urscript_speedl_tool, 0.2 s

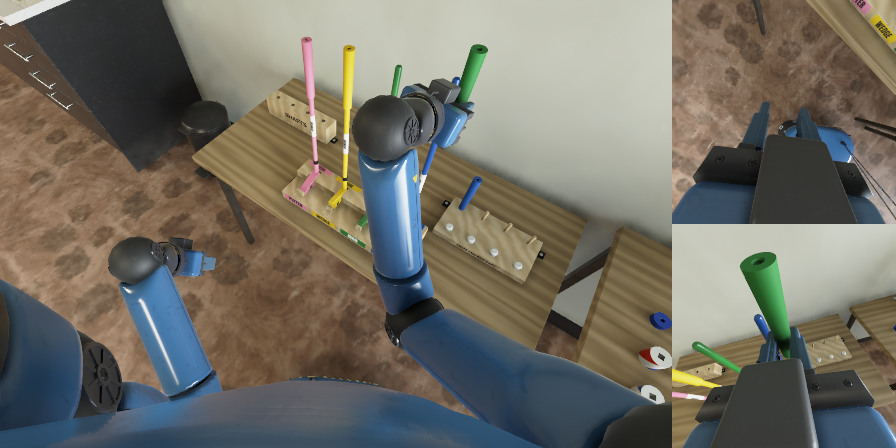R 200 363 447, 64 40 66, 72 0 -70, 19. L -308 684 317, 4 91 41, 99 0 -11, 40. Base. Camera 872, 0 85 52, 100 0 0

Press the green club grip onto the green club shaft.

speedl(in_tool([0.107, -0.246, -0.090, 0.00, -0.05, -0.01]), a=5) # right
rq_move(254) # right
speedl(in_tool([0.000, 0.000, 0.000, 0.00, 0.00, 0.00]), a=5) # left
rq_move(146) # left
set_base([0.000, 0.000, 0.00])
